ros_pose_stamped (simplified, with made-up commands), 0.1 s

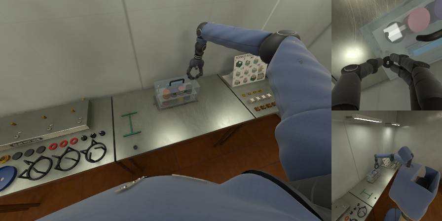R 960 -282 214, -1 0 -100, 27 96 0, 16, tips 0 -20 176, 15 16 177, -15 20 177. Base. Head -2 54. Camera 132 -10 884, 58 -2 -81, -4 -100 0
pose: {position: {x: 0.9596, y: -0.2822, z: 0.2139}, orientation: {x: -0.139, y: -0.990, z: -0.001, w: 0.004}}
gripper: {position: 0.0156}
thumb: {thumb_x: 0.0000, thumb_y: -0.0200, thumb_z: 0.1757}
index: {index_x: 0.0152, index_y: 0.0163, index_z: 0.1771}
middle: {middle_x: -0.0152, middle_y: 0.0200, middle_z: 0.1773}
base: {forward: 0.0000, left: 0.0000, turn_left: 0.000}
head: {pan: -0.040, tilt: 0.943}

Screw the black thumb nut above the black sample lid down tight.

pose: {position: {x: 0.9623, y: -0.2814, z: 0.2151}, orientation: {x: -0.203, y: -0.979, z: -0.002, w: 0.000}}
gripper: {position: 0.0006}
thumb: {thumb_x: 0.0000, thumb_y: -0.0004, thumb_z: 0.1676}
index: {index_x: 0.0152, index_y: 0.0041, index_z: 0.1722}
middle: {middle_x: -0.0152, middle_y: 0.0040, middle_z: 0.1713}
base: {forward: 0.0001, left: -0.0001, turn_left: 0.000}
head: {pan: -0.042, tilt: 0.943}
